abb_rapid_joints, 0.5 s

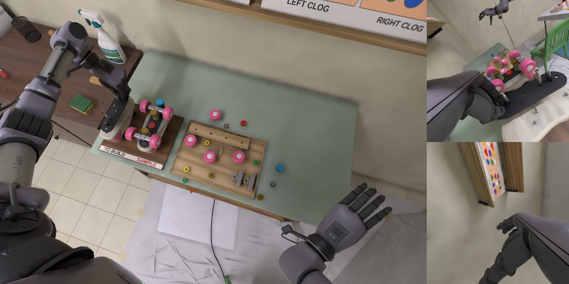R joints -26 0 136 123 21 -151, 444 -256 299, 75 -49 -44, 58 16 80, 96, tips 15 -12 123, 26 105 124, 5 106 125, -16 106 122, -40 102 103. L joints 19 55 64 89 -99 -90, 398 573 190, -6 -4 -100, -27 96 -2, 2, tips 15 -38 124, 21 -56 126, 5 -55 125, -12 -43 56, -28 -40 51. Torso joints 602. Base. Head 33 69. Camera 207 30 869, 30 20 -93, 54 -84 0
T_ROB_R: MoveAbsJ [-26.4,0.4,136.0,123.4,20.9,-151.0], vmax, fine, tool0;
T_ROB_R: g_MoveTo 96.0;
T_ROB_R: Set_thumb [15.0,-12.0,123.1];
T_ROB_R: Set_index [25.9,105.4,124.4];
T_ROB_R: Set_middle [5.0,106.2,125.3];
T_ROB_R: Set_ring [-16.1,106.2,121.7];
T_ROB_R: Set_little [-39.7,102.0,103.2];
T_ROB_L: MoveAbsJ [18.8,54.7,63.6,88.6,-98.6,-90.2], vmax, fine, tool0;
T_ROB_L: g_MoveTo 2.2;
T_ROB_L: Set_thumb [15.0,-38.3,123.9];
T_ROB_L: Set_index [21.2,-55.7,125.7];
T_ROB_L: Set_middle [5.0,-55.4,125.1];
T_ROB_L: Set_ring [-11.8,-42.9,55.5];
T_ROB_L: Set_little [-27.8,-40.2,50.7];
Set_torso [601.6];
Set_base [0.0,0.0,0.0];
Set_head [32.9,68.8];

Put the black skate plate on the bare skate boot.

T_ROB_R: Set_ring [-16.1,106.2,121.8];
T_ROB_L: MoveAbsJ [29.5,50.7,43.1,81.0,-102.3,-103.8], vmax, fine, tool0;
T_ROB_L: g_MoveTo 0.0;
T_ROB_L: Set_thumb [18.5,-62.3,113.8];
T_ROB_L: Set_index [20.2,-40.9,119.7];
T_ROB_L: Set_middle [5.0,-43.3,118.9];
T_ROB_L: Set_ring [-11.6,-42.5,55.9];
T_ROB_L: Set_little [-27.5,-39.9,51.2];
Set_head [32.8,68.8];
